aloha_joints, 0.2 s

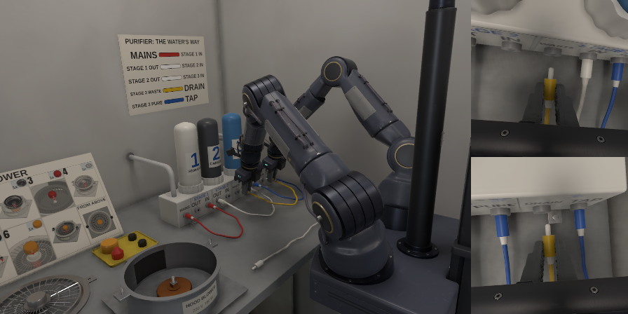R joints -14 45 -18 91 -41 31 31, 593 -243 61, 34 -21 -92, -1 -98 21, 13. L joints -28 61 -1 76 -30 33 51, 593 -82 60, 34 -19 -92, 1 -98 20, 13. Torso joints 512. Base. Camera -203 792 528, 67 -69 -27, -73 -68 -6
[-0.483, 1.058, -0.011, 1.323, -0.531, 0.570, 0.884, 0.12, -0.241, 0.791, -0.310, 1.593, -0.707, 0.534, 0.542, 0.12, 0.512, 0.000, 0.000, 0.000]

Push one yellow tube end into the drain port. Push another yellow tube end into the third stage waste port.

[-0.478, 1.093, -0.016, 1.299, -0.534, 0.551, 0.881, 0.00, -0.234, 0.826, -0.314, 1.575, -0.711, 0.510, 0.549, 0.00, 0.512, 0.000, 0.000, 0.000]
